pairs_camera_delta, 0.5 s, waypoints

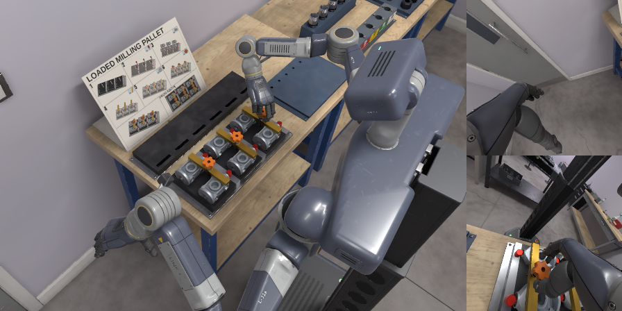R 102 -152 1488, -4 59 81, 47 72 -51, 43, tips 14 17 124, 24 76 125, 6 76 126, -10 40 66, -21 39 60. L -241 216 1000, 4 69 72, 97 15 -20, 96, tips 15 12 123, 21 -106 124, 4 -106 125, -13 -107 122, -28 -104 102. Base. Camera 1215, 3 -59 -81

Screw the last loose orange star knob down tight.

R: position x=-1 y=-1 z=+0 rotation rx=+1.5 ry=-17.9 rz=-25.3 grip=-1 thumb thumb_x=+0 thumb_y=+0 thumb_z=+0 index index_x=+0 index_y=+0 index_z=+0 ring ring_x=+0 ring_y=+0 ring_z=+0 little little_x=+0 little_y=+0 little_z=+0 | L: position x=+0 y=+0 z=+0 | base forward=+0 left=+0 turn_left=+0.0
